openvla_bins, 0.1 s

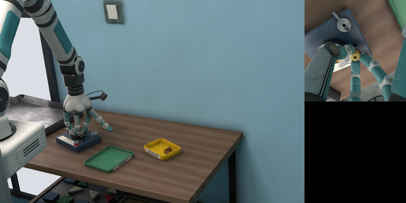R -263 106 1844, 8 92 38, -62 35 -71, 15, tips 0 -15 147, 113 -37 129, 10 13 147, -9 13 147, -113 -36 129. Camera 852, -8 -92 -38

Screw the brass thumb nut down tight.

128 129 128 131 159 141 1 128 131 126 125 129 130 127 126 127 129 126 127 130 129 130
